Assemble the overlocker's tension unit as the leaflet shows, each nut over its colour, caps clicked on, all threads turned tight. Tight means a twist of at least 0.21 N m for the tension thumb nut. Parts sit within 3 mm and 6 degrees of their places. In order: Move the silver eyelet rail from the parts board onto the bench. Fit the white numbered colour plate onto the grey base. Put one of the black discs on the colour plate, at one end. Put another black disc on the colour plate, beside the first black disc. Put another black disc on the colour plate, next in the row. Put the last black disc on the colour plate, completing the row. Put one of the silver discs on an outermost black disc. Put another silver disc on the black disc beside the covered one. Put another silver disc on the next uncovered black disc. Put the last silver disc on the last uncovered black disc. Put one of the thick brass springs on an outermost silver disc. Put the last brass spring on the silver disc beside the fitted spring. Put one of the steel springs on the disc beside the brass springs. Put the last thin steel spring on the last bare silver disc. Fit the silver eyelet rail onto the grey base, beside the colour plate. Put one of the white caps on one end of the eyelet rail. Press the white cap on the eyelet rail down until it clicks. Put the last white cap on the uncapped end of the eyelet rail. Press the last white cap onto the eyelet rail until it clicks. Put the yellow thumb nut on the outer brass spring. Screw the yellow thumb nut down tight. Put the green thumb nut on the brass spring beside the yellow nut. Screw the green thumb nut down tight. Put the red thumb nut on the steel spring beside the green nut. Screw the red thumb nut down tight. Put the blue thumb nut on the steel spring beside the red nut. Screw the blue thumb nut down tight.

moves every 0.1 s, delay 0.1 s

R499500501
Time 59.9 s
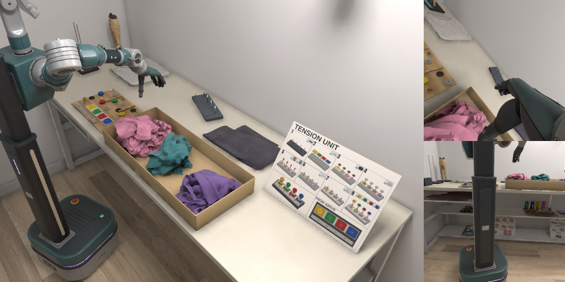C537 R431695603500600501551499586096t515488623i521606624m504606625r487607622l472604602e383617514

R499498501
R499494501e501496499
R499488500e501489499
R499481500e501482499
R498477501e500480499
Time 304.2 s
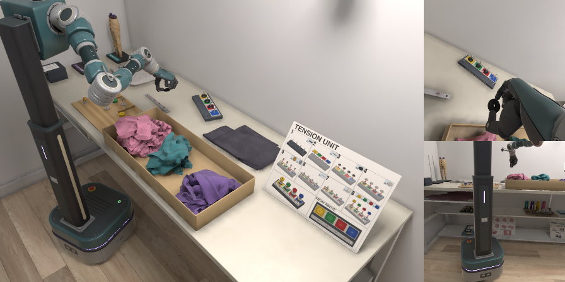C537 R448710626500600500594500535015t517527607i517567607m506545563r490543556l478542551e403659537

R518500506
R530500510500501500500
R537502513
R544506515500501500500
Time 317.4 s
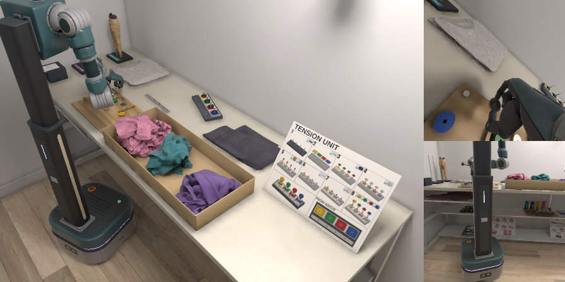C537 R370744695500600500572500569014t517527606i517568607m506545563r490542556l479541551e380704598

R552485496r500502499
R553489496
R554490495e534488490
R554490495e535486490
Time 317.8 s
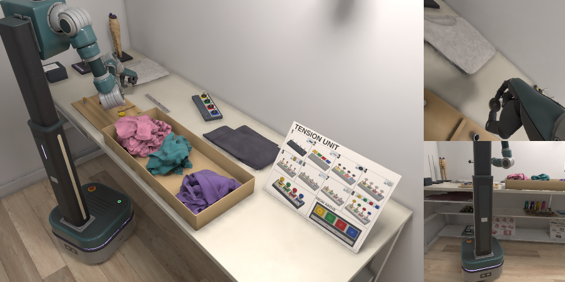C537 R393740693500600500572500569014t517527606i517568607m506545563r490543556l478541551e393700594

R554490495e534485490
R553491495
R554491495
R554493495
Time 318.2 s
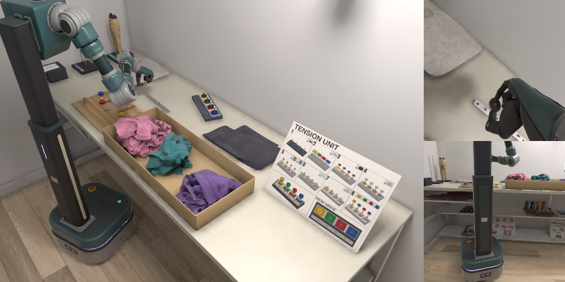C537 R415736691500600500572500569014t517527606i517568607m506545563r490543556l478541551e406694591

R554495495
R555497495
R555498495e525481495
R554499495
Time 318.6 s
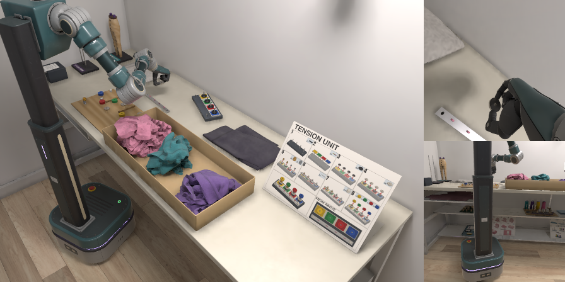C537 R438735689500600499572501569014t517527606i517568607m506545563r490543556l478541551e416687588

R554499495
R554499495
R555498494
R554499494
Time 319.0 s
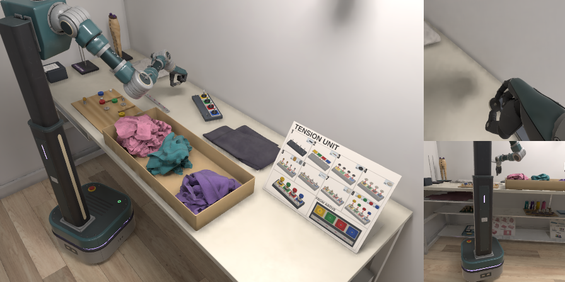C537 R461735687500600499572501569014t517527606i517568607m506545563r490543556l478541551e423681589

R554499495
R553500495
R548501495t501506498i501492496l500501500
R539504496
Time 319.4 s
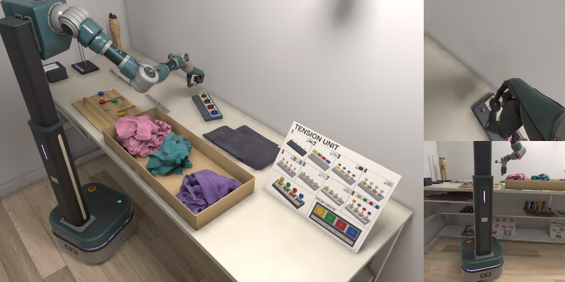C537 R483735686499600499572501569014t517527606i517568607m506545563r490543556l478541551e429676594

R526507497
R513509498
R504506499
hold
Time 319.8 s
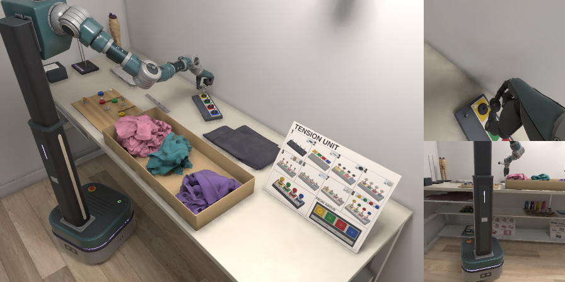C537 R491739685500600499572501569015t518527606i517567607m506545563r490543556l478542551e430675598

hold
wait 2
Rt500507498i501493498
R498500500
R497502501
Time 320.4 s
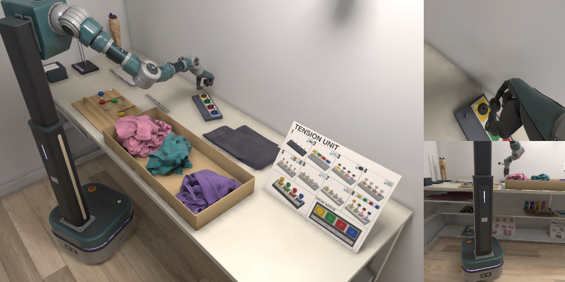C537 R491739685500600500572500569015t517527606i517567607m506545563r490543556l478542551e430675598

R497503501
R498502501
R498502501
R498502500
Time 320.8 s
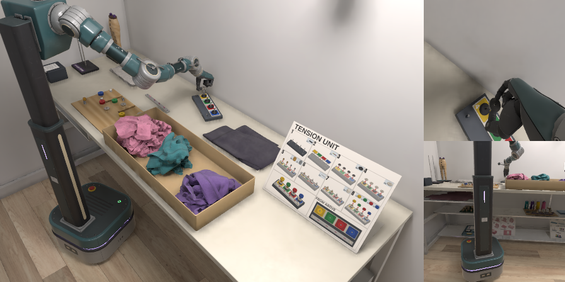C537 R491740686500600500572500569015t517527606i517567607m506545563r490543556l478542551e429676599

R498503499
R499504499
R498506500
R498505500
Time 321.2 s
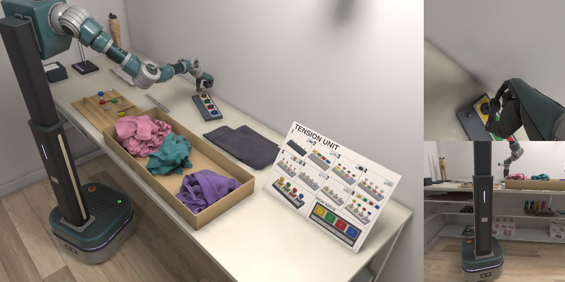C537 R491743685500600499572500569015t517527606i517567607m506545563r490543556l478542551e429676600

R498505500
R498505500
R499505500
R499504499
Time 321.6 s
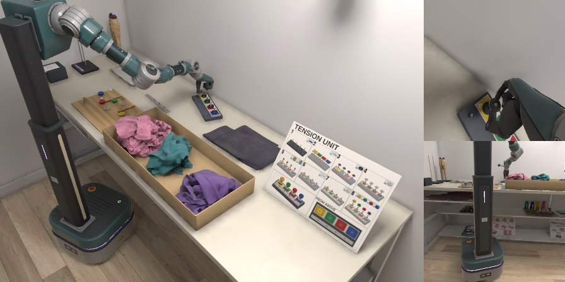C537 R491745686500600499572500569015t517527606i517567607m506545563r490543556l478542551e428677601

R498502499
hold
hold
R499503500
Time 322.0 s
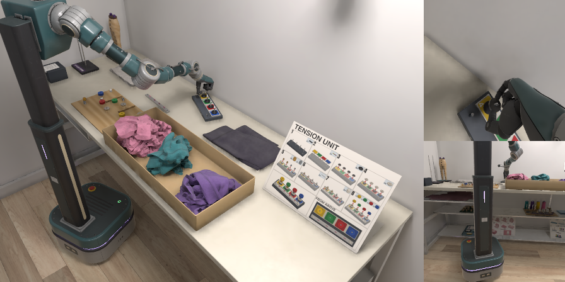C537 R491746685500600500572500569015t517527606i517567607m506545563r490543556l478542551e428677601

R498508500
R498510500
R498508500t501505498i501495498
R498504500t500502499i500498499
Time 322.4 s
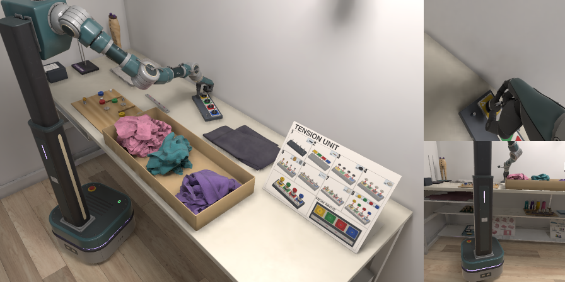C537 R491750686500600499572500569015t517527606i517567607m506545563r490543556l478542551e427678603

Rt500499500i500501500
Rt500498500i500501500
Rt500498500i500501500
R499499499t500497500i500502500
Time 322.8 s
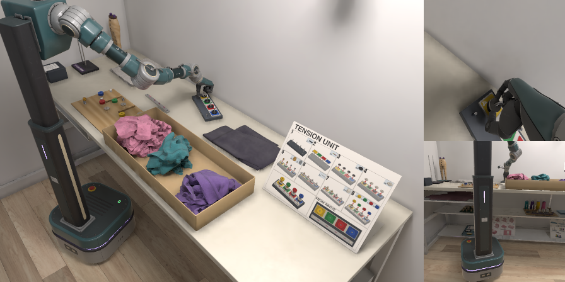C537 R490750686500600500572500569017t517525606i517569607m506545563r490543556l478542551e427678603

hold
hold
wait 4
R498497500t499499500i499501500
R498488500
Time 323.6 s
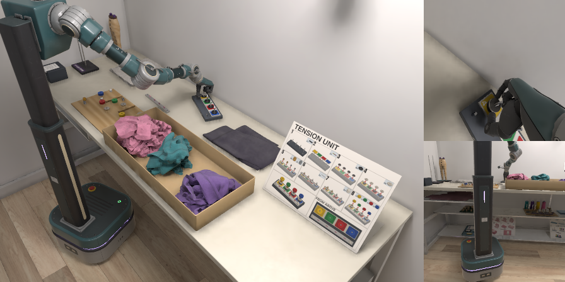C537 R491750686500600500572500569021t517523606i517571607m506545563r490543556l478542551e427678603

R497479499i500501500
R493470499t500499500m500500501
R485468498m500499505r500499502l500499501
R471473496500501501500m500500506r500498506l500498503
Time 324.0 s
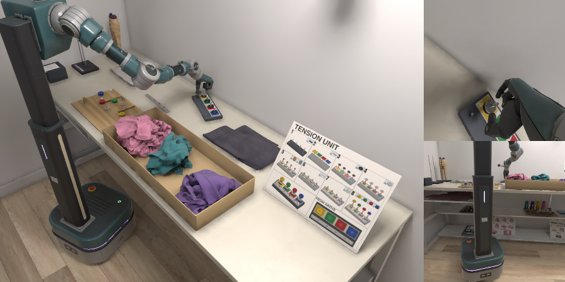C537 R489741685500600500572500569022t516521606i517572607m506545564r490543556l478542551e429676597

R458482494i500501500m500500506r500498504l500498505
R449491493500501500500m500500506r500498506l501499503
R445496492500501500500m500499505r500499505l501498503
R443500492500502500500r500499505l501498503
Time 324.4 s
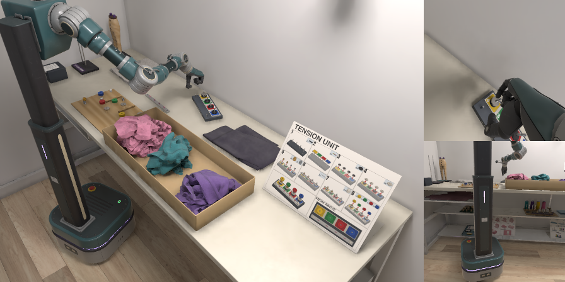C537 R472735683500600500573500568023t516521606i517573607m506544572r490541562l478540555e425678586

R443500492r500500502
R443500492500501500500r500500501
R443500492500501501500l500501501
R443501492500502501500e482510488
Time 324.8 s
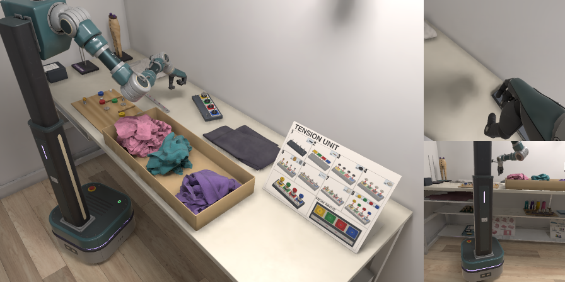C537 R449735679500600500575499566022t516521606i517573607m506543574r490540565l479538558e417683579

R443502492l500501501
R443504491499501500500
R444506492499501500500
R444508492500502500500
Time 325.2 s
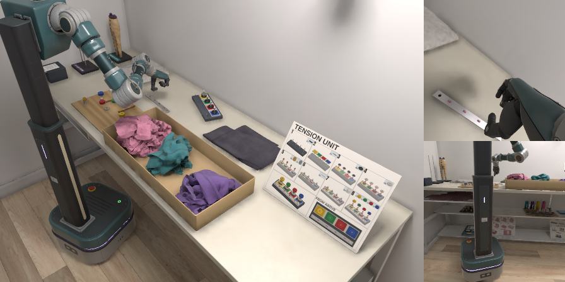C537 R427736676500600500576500565022t516521606i517573607m506543574r490540566l478539559e408688575

R444510492
R444511491499501500500
R445511492499501500500e470512496
R445512492500502500500e469511496
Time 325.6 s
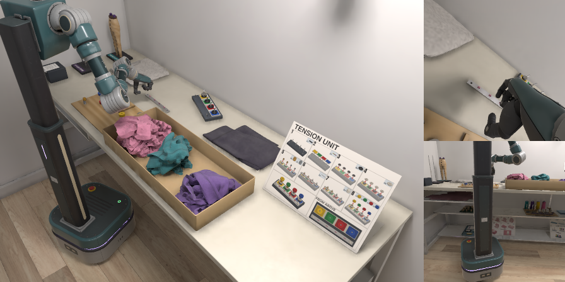C537 R404740673500600500578500563022t516521606i517573607m506543574r490540566l478539559e394694573

R447514492e468509496
R454519493500501500500e471507496
R465522495
R480521497
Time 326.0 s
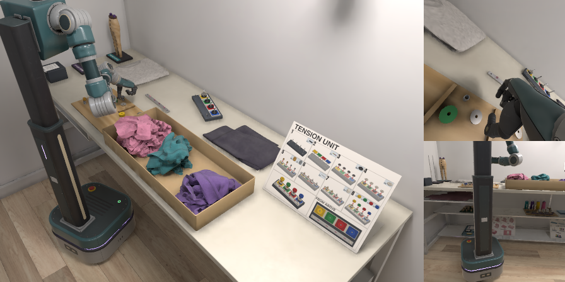C537 R384746670500600500579500562022t516521606i517573607m506543574r490540566l478539559e382698572

R491517499
R497510500
hold
hold
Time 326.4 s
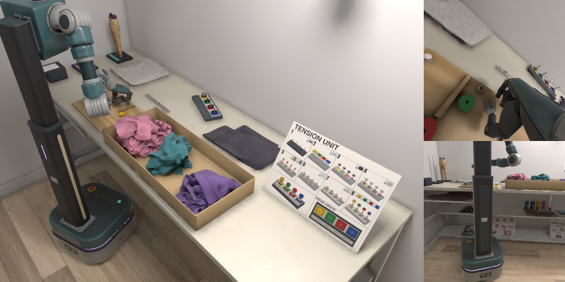C537 R381752669500600500579500562022t516521606i517573607m506543574r490540566l478539559e380698572

R499500500
hold
R500502500
R500503499
R499504499
R499505500
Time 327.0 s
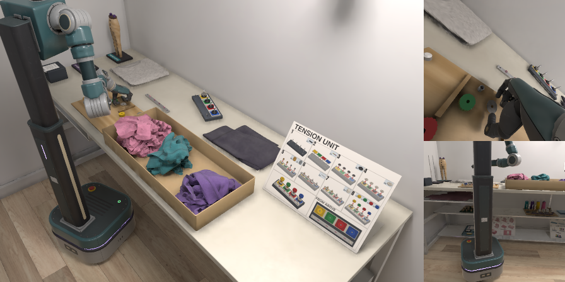C537 R381753669500600500579500562022t516521606i517573607m506543574r490540566l478539559e380698572

R499506501
R499506501
R499505500
R499505500
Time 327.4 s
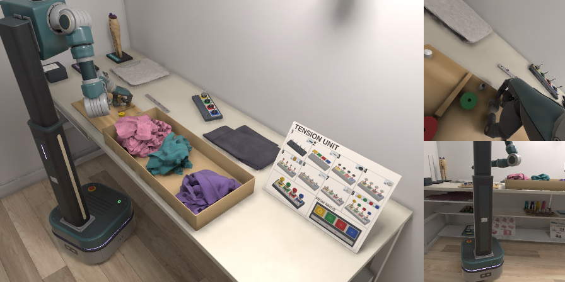C537 R381756669500600500579500562022t516521606i517573607m506543574r490540566l478539559e380698572

R500506499
R499506500
R499499500
hold
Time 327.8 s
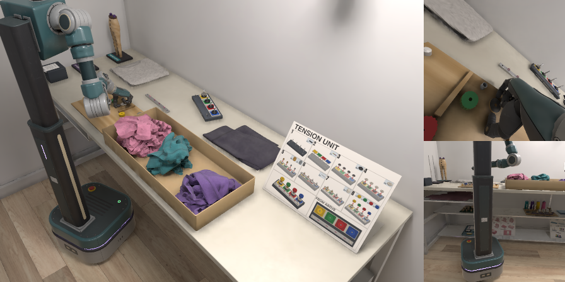C537 R381757669500600501579499562022t516521606i517573606m506543574r490540566l478539559e380698572

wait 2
R499500500
hold
Rt501503500i500497500
R499502500t501505500i500495500
R499503500
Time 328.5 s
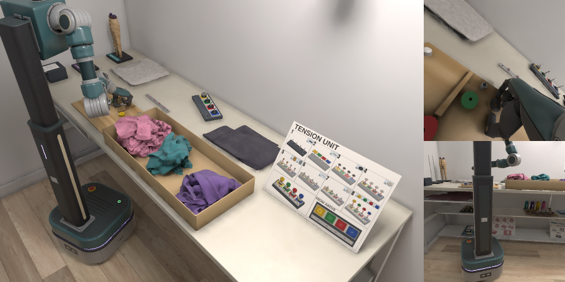C537 R381757669500600500579500562020t517522606i517572607m506543574r490540566l478539559e380698572

Ri500496500
Ri500496501
Rt500498500i500500501
Rt500501499i500498499m500500499r500500499l501500499
Rt500505498i501495498m500500497r500500497l501500497
Rt500506498i501494498
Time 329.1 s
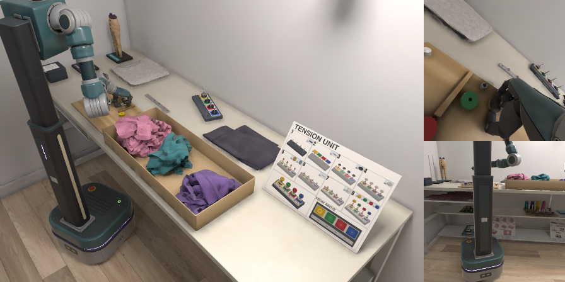C537 R381757669500600501579500562016t517525606i517568606m506543573r490540565l479539558e380698572

Rt500506499i501493499m500500497r500500497
Rt501507499m500500497r500500497l501501498
Ri501493499m500500497l501501498
Ri501493498m500500497r500500497l500500498
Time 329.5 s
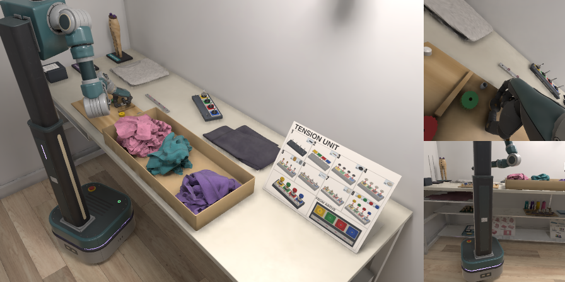C537 R381757669500600501579500562014t517526606i517567607m506543569r490540561l479540555e380698572

R499500500t501507498m500500497r500500497l500500498
R499492500
R501482500m500500497r500501498l500501498
R509472500
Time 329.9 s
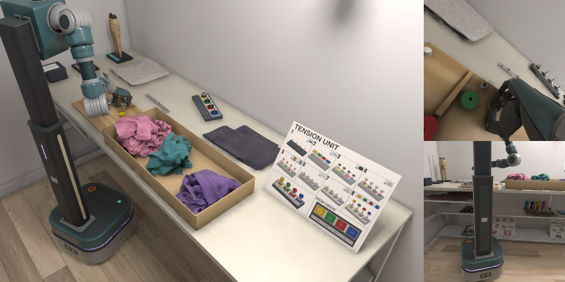C537 R381755669500600500579500562014t517526606i517567607m506544566r490540558l479540553e380698572

R519469501
R533472501m500501498r499501499l500501499
R544478502e532491499
R550484502e536488499
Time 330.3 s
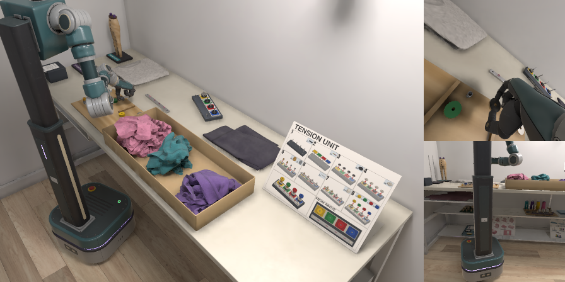C537 R391744669500600500579500562014t517527606i517567607m506544563r490541557l478541551e388696571

R552488501m500501500r500501499e535486499
R553489501e533485499
R553489501e532484499
R553489501e531483500
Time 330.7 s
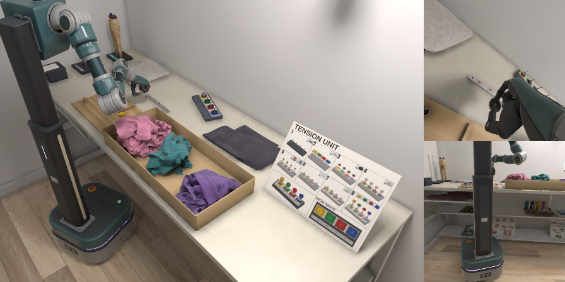C537 R413739670500600500579500562015t517527606i517567607m506545563r490542556l478542551e402690571

R553490501e530482500
R554492501e528482501
R554494501e525483502
R554496501e523484504
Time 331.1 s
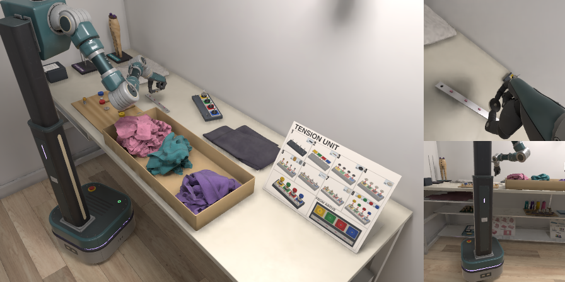C537 R435735670500600500579500562015t517527606i517567607m506545563r490542556l478542551e413683571

R554498500e522485505
R554499500e520486507
R554499500e519487510
R553498501
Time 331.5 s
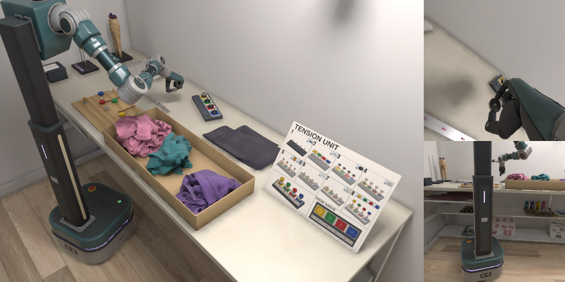C537 R458735671500600500579500562015t517527606i517567607m506545563r490542556l478542551e422677574

R553499500
R553499500
R553500500
R547501501
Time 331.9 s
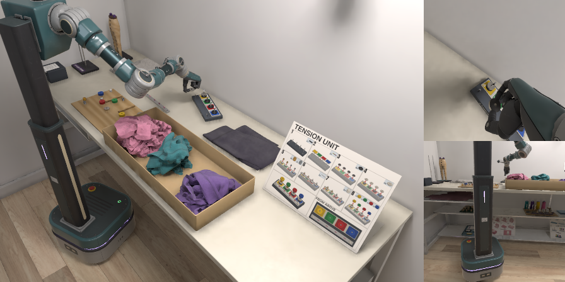C537 R480735671500600500579500562015t517527606i517567607m506545563r490542556l478542551e428673581

R539504500
R525507500
R513509500
R503506500
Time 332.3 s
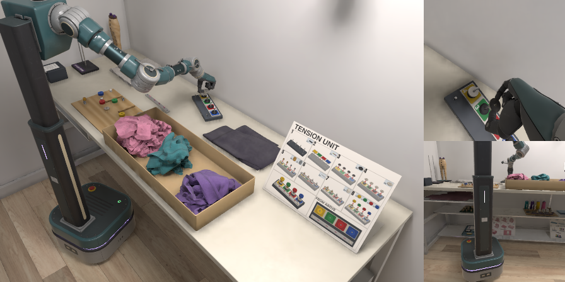C537 R495737671500600500579500562015t517527606i517567607m506545563r490542556l478542551e430673588

hold
hold
R499499499500501500500
hold
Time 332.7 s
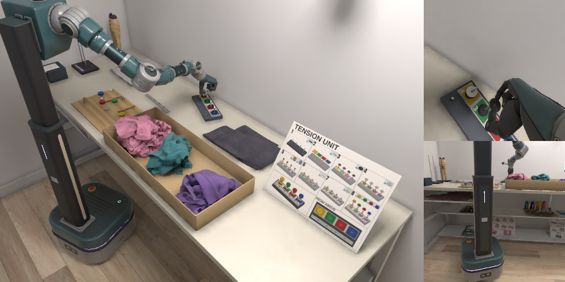C537 R496739671500600500579500562015t517527606i517567607m506545563r490542556l478542551e430673588

hold
R498500500
R497501500
R497503500
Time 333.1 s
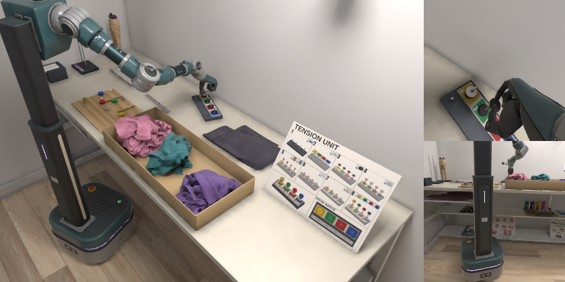C537 R496739671500600500579500561015t517527606i517567607m506545563r490542556l478542551e430674589

R497503500
R498503500
R498502500
R499503499
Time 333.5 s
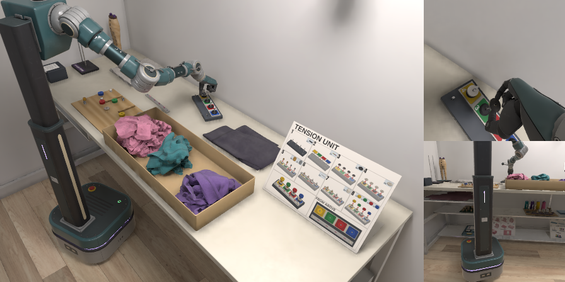C537 R496741671500600500579500561015t517527606i517567607m506545563r490542556l478542551e430674589

R499504499
R499505499
R498505500
R498505500
